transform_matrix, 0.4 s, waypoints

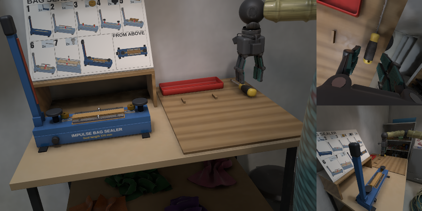R 576 -536 78, 0 0 -100, -59 -81 0, 56. Base. Camera 80 422 435, 66 -64 -40, -72 -69 -7
matrix: 0.811 -0.585 -0.003 0.576 -0.585 -0.811 -0.002 -0.536 -0.001 0.003 -1.000 0.078; gripper: 0.056
base: 0.000 0.000 0.000

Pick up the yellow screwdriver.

matrix: 0.821 -0.572 -0.001 0.584 -0.572 -0.821 -0.006 -0.545 0.003 0.006 -1.000 0.032
